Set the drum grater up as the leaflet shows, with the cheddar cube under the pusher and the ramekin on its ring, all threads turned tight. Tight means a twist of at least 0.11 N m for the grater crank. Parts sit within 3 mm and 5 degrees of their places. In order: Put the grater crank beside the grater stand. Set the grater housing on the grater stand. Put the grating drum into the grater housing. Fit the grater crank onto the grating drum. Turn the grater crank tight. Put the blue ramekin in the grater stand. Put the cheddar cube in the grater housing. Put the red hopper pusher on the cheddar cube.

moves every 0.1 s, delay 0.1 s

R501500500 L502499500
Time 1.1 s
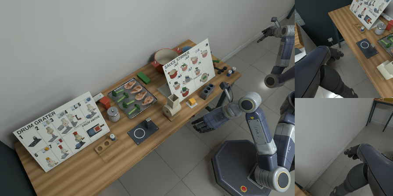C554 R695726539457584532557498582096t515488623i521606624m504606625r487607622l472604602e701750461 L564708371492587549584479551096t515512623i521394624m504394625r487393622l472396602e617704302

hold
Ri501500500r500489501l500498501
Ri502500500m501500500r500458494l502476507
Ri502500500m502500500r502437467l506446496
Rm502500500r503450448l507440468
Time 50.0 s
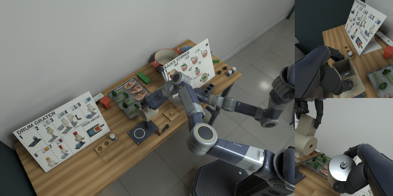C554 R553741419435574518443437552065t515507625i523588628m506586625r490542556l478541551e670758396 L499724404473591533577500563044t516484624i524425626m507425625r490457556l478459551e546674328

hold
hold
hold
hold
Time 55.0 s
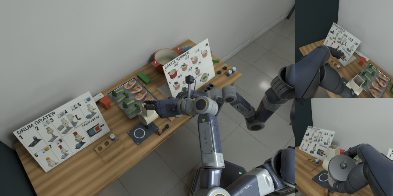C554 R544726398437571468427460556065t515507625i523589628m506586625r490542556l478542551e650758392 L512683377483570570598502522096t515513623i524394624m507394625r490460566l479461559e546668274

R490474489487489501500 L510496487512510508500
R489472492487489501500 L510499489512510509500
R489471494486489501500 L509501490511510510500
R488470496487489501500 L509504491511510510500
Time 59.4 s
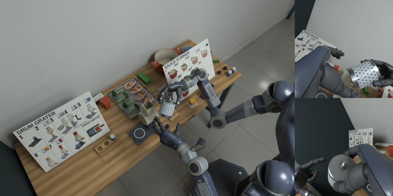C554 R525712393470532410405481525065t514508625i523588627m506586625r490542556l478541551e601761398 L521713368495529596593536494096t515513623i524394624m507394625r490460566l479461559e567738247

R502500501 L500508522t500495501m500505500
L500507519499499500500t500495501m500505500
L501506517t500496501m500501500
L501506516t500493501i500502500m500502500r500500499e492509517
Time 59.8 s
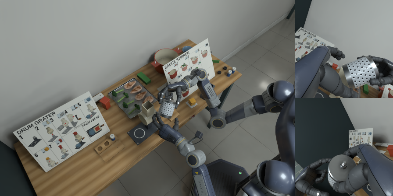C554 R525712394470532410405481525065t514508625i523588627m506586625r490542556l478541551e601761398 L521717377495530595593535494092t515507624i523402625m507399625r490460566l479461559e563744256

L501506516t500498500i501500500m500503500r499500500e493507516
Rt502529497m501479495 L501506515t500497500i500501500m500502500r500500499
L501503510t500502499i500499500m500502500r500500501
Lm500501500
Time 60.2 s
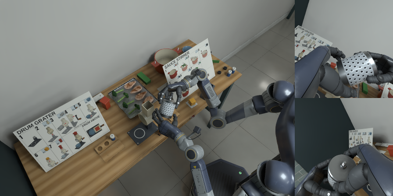C554 R525712393470532410405481525065t515508625i523588627m506587625r490542556l478542551e601761398 L520720383495530595593535494086t515503625i524403625m506401625r490460566l479461559e560748263

hold
Lt500495500i500505500m500504500
Lt500493500i500506500m500505500r500500499
L501500500t500493500i500506500m500505500
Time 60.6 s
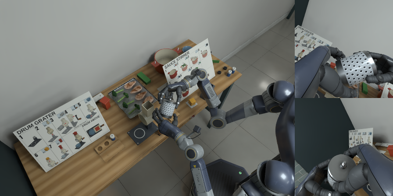C554 R525712393470532410405481525065t515508625i524589627m506587625r490542556l478541551e601761398 L521720384494530595593535494082t516501624i524405625m506404625r490460567l479461559e560748264

Lt499494500i500506500m500505500
Lt499494500i500506500m500505500
Lt500494500i500506500m500505500
Lt500499500i500501500m500505500
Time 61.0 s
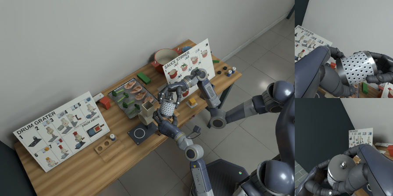C554 R525712393470532410405481525065t515508625i524589627m507587625r490542556l478541551e601761398 L520720384494530595593535494069t515495624i524411625m506410625r490460566l479461559e560748264

Lm500505500
Lt500493501i500504501m500502500
Lt501479499i499510500m500507499r500500498l500500498
Lt502468496i499516499m500513498r500500497
Lt502465494i499518498m500515497r500500497l501500497
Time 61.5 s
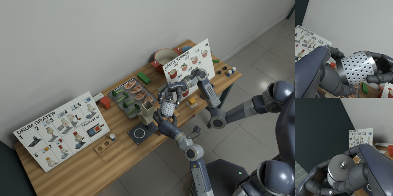C554 R525712393470532410405481525065t516508625i524589627m507587625r490542556l478541551e601761398 L520720384495530595593535494066t515493624i524412625m506413625r490460565l479461558e560748264

Rt500528496 Li499519499m499516497r500500497
Lr500500497l501500498
Lr500500497l500500498
Lr500500497l500500498
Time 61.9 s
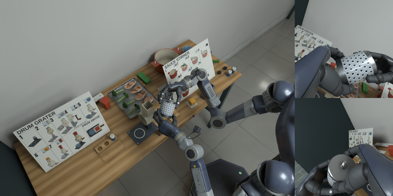C554 R525712393470532410405481525065t516508625i524589627m507587625r490542556l478541551e601761398 L520720384494530595593535494064t515492624i524412625m506413625r490460561l479460555e560748264

hold
Lr500499497l500499498
hold
hold
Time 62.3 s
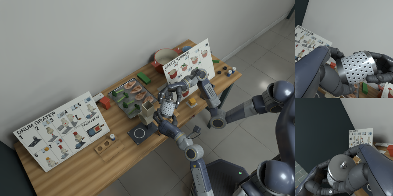C554 R525712393470532410405481525065t516508625i524589627m507587625r490542556l478541551e601761398 L520720384494530595593535494064t515492624i524412625m506413625r490460558l479460553e560748264

L501498500r499499499l500499499
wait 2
Lr500499499l500499499
hold
Rt499514499i500498500m500489498
Rt500499500i500499500m500499500
Rt500499500i500502500m500501500
Rt500498500i500502501m500502500
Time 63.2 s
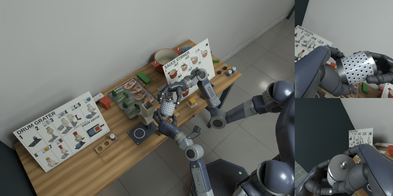C554 R525712393470532410405481526068t515506625i524589627m507588625r490542556l478542551e601761398 L520719384494530595593536494064t514492624i524413625m506413625r490458556l478458551e560748264

Rt500497500i500504501m500503500
Rt500492500i500505500m500510500r500499502l500499502
Rt500491499i500510497m500509500r500497503l500499504
Ri500511497r500499506l500499503 Lt505466494r500499500
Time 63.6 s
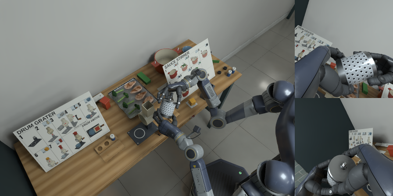C554 R525712394470532410405481525081t515500625i524596627m507596625r490542557l478541552e601761398 L520720384494530595593536494064t513492624i524413625m506413625r490458556l478458551e560748264

R503498506t500490498i500509497m500509500r500499504l501499505
R507494517t500491499i500504499
R512489527501501500500r500500502l501499503
R516485532503503499500r500500502l500500502
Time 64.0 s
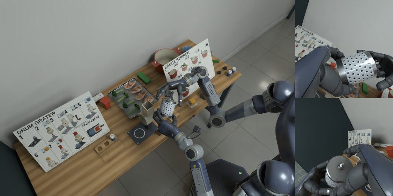C554 R526710398470532410405481525096t515489623i524606624m507605625r490540562l479540558e601760400 L520720384494530595593535494064t515492624i524412625m506413625r490457556l478458551e560748264

R514486526504503499500r500500502 Le501505503
R507493513r500500502l500500501 Le506518510
Rr500500502 Le510527517
R501499499 Le512529520
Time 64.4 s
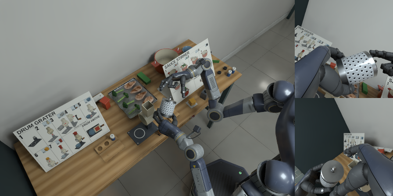C554 R530706407467536413406481528096t515488623i524606624m507606625r490540565l478539559e598756407 L520719384494530595593535494064t515492624i524412625m506413625r490457556l478458551e561751266

Le513527522
Le513526523
Le513524524
Le514522525
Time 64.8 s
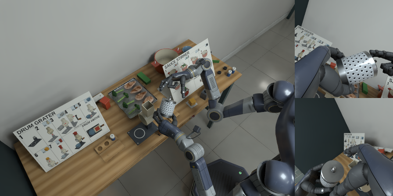C554 R530706407467536413406481528096t515488623i524606624m507606625r490540566l478539559e598756407 L520720384495530595593535494064t515492624i524412625m506413625r490457556l478458551e566763275

Le514519526
R502500500500501500500 Le514517526
R504497498504504499500 L498500497497500501500e506508515
R507493495509508498500 L493500492494500503500
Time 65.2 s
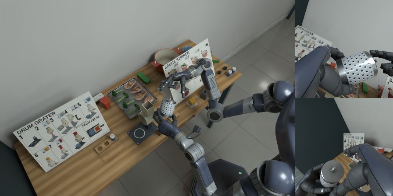C554 R530706407466537413406481529096t515488623i524606624m507606625r490540566l478539560e598756407 L520720384495531595593535494064t515492624i524412625m506413625r490457556l478458551e573772286

R510492493513510498500 L488498487490500504500
R510494492514511497500 L485497482486500504500
R509496493514511497500 L485495479484499504500
R509498493514510498500 L486493477484499503500
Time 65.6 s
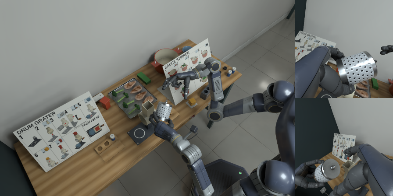C554 R533704405455553428411479539096t515488623i524606624m507606625r490540566l478539560e598755407 L514720377492547588591539487064t515492624i524412625m506413625r490457556l478458551e568767283

R509500495514510498500 L486493477483499503500
R508503495514510498500 L485495478483500503500
R507507496514510499500 L482501481483502502500
R507511497515510499500 L478509486484504502500e488476488
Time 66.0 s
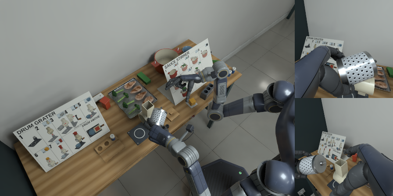C554 R536706403448568449417472548096t515488623i524606624m507606625r490540566l478539560e598754407 L507719367490567574589539477064t515492624i524412625m506413625r490457556l478458551e559755276

R506515498515510499500 L474519495486506504500e493486494
R506519498514510500500 L471528504490508506500e497497502
R505524499514510501500 L471534511494510506500e499504507
R504528500514510501500 L472536515496510506500
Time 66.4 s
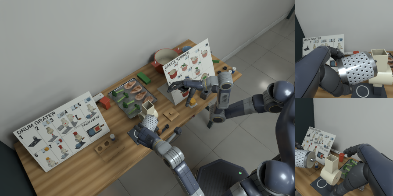C554 R538714403442577473425461553096t515488623i524606624m507606625r490540566l478539560e602760407 L495729365492579561584538461064t515492624i524412625m506413625r490457556l478458551e555749273

R504532501514510501500 L474536518498509507500
R504535503514510502500 L475537520500509507500
R503538504514510503500 L477536520501508507500
R502540504513510503500 L479532519501507507500
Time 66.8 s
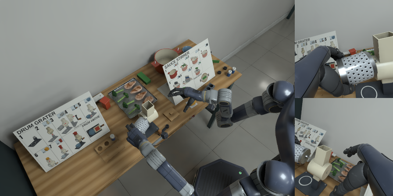C554 R539728405438578500434448554096t515488623i524606624m507606625r490540566l478539560e614772404 L483746373494580560573544448064t515492624i524412625m506413625r490457556l478458551e555752279

R501535503511508503500 L483526515501506506500
R501528503508505502500 L488519511501505504500
R501517502504503501500 L494511507500503502500
L499504503500501501500
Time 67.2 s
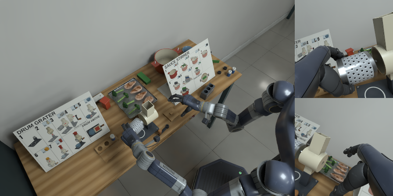C554 R539742407436575517441438552096t515488623i524606624m507606625r490540566l478539560e632782401 L476757379493579561565550442064t515492624i524412625m506413625r490457556l478458551e554753287

L501499501
hold
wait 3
R502499501
hold
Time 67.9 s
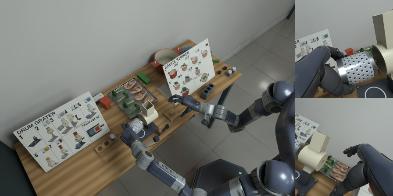C554 R538743407436575518442438552096t515488623i524606624m507606625r490540566l478539560e634782401 L475757379493579561564550442064t515492624i524412625m506413625r490457556l478458551e554753288

hold
L501499502501502499500
L501499504501504499500
R501499500 L502499505501505499500
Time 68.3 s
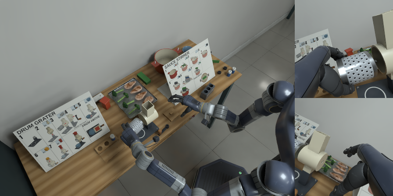C554 R539743407436575518442438552096t515488623i524606624m507606625r490540566l478539560e634782401 L475757380494579561564550442064t515492624i524412625m506413625r490457556l478458551e553753289

L502499505501505498500
L502500506501505498500
L501500505501505498500
L501499505502505498500i498519498m500515498
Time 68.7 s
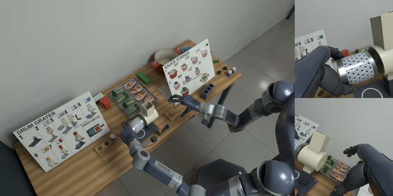C554 R539743407436575518442438552096t515488623i524606624m507606625r490540566l478539560e634782401 L476757382501578562561549438064t515492624i524412625m506413625r490457556l478458551e552751292

L502499505502505498500
L503499506501505499500
L504498506501504499500
L505499505
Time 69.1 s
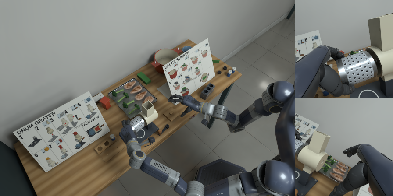C554 R539743407436575518442438552096t515488623i524606624m507606625r490540566l478539560e634782401 L476758384508577564557549434064t515492624i523412625m506413625r490457556l478458551e550749295

L507499505500501500500
L509499506e500500499
L512499508
L515499510
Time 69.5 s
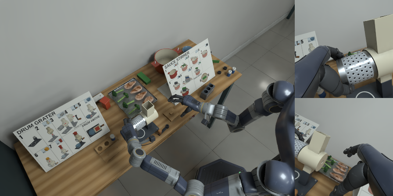C554 R539743407436575518442438552096t515488623i524606624m507606625r490540566l478539560e634782401 L478758387510576564556549433064t515492624i523412625m506413625r490457556l478458551e550749296

L517499513
L518499514
L517498513
L511499508
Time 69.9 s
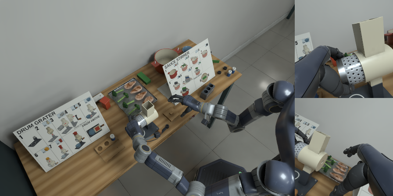C554 R539743407436575518442438552096t515488623i524606624m507606625r490540566l478539560e634782401 L485758392509576564556549433064t515492624i523412625m506413625r490457556l478458551e552752295

L505499502
hold
hold
R500507501499498497500t500507501i500496501m500496500 L501499500t501475497i499514499m500511499
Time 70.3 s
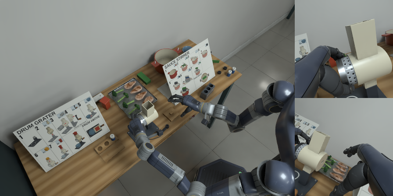C554 R539743407436575518442438552096t515488623i524606624m507606625r490540566l478539560e634782401 L487758394509577564556549433064t515492624i523412625m506413625r490457556l478458551e553753295

R499515503497497494500t500514501i500488501m500488500 Lt500491500i500505500m500504500
R497522504495495490500t500514501i500486501m500488500 Lt500501500i500499500m500499500
R495525503494494488500i500488500m500488500 Lt500502500i500498500m500498500
R494525502494493487500t500506501i500489500m500488500 Lt501502500i500497500m500497500
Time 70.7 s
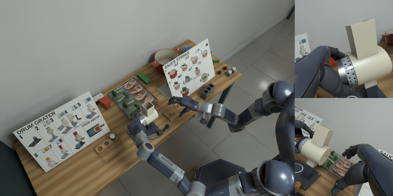C554 R538749408442581512434446552081t515499624i524594626m507596625r490540566l478539560e634782402 L487758394509576564556549433067t515494624i523412625m506412625r490457556l478458551e553753295

R493525501494493486500t500501498i500489500m500488500 L501499499t501503500i500496500m500496500
R492524500494493485500t500501498i500491500m500489500 L496499496t500508500i500493500m500494500r500502503l501502503
R492523499495492485500t500507499m500495500 L492499492t500495500i500505500m500505500r500503510l501503509
R491521498495492486500t500502500i500499500m500499500 L491499491t500495500i500511500m500506500
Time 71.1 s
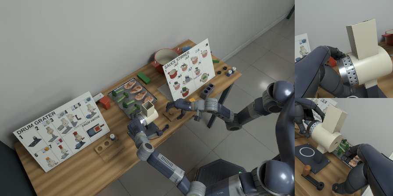C554 R535761408460592499419466548061t515505625i524581626m507581625r490540566l478539560e629780404 L486758393509576564556549433077t515499624i523406625m506408625r490458557l478458552e552753295

R490520498495493486500t500508500i500495499m500496499r500500499l501500499 L492500492t500492500i500506500
R491518498496493486500t500503500i500499500m500499500r500501500l501500500 L495499495500499500500t500492500i500502500m500503499r500499501l500500501
R492516497496494488500t500505500r500500501 L498499497500498501500t501479499i500507500m500508499r500499498l500500497
R494513497497495491500t500506500i500499500m500498500r500500501 L500499498500498501500t502469496i499515500m500513498r500500497
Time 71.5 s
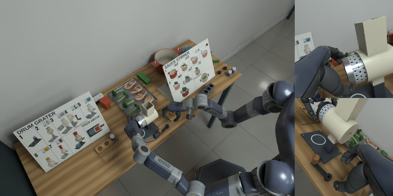C554 R531770406482598489409488540050t515512625i524577625m507577625r490540565l479539559e622776406 L482758390509576564556549433067t515494624i523411625m506414625r490460566l479461560e552751296

R496509498498496493500t500514498i499493499m499493498r500500497l500500498 L501499499499498501500i499517500r500500497l501500497
Rt500501500i500501500m500501500r500500499l499500500 L500498499499497501500t504472495i498524498m500510498r500500497l501499498
R500500500r500500501l500500501 Lt505479497i498520499m500504500r500500497l501499498
R501500500500500500500m500504501r500500502 L500499499500498501500t505485499i497517500m500499501r500500497l500500498
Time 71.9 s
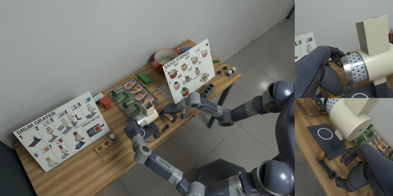C554 R529774405493599485406499535038t516522624i523574625m506574624r490540564l479539558e618774407 L482758390506577563558549435055t512488624i525409625m506427623r490460562l479460556e552752294

L500499499500497501500t506490500i497514500m500494502r500500497l500500498
L500499499t505493500i497512500m500494501l500500498e499498497
L500499499500498501500t504494500i498510500m500494501r500499498l500499498
L499499499500497501500
